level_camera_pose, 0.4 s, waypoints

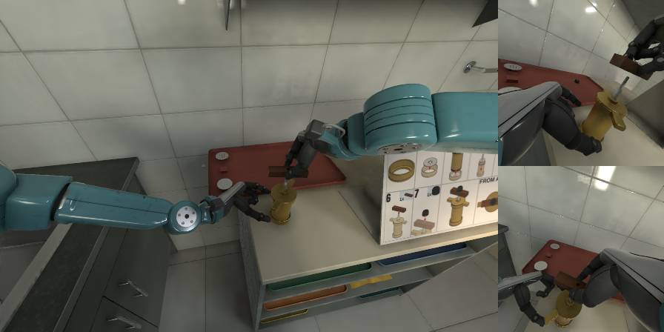R 92 273 313, -41 91 2, 4 0 100, 8, tips 15 30 124, 15 62 125, 6 44 63. L 47 399 313, 90 42 -6, -7 1 -100, 52, tips 15 -1 124, 15 -93 125, 6 -43 74. Base. Head -10 40. Camera 455, 0 64 77, 100 0 0
R523568328459591502504500600008t500500500i500500500m500500500 L512600328590542494493501400052t500500500i500500500m500500500 B500500500 E500500

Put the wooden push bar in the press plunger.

R523570328460592503504499600000t501510497i501490497 L512600328590542492491500400052t501500500 B500499500
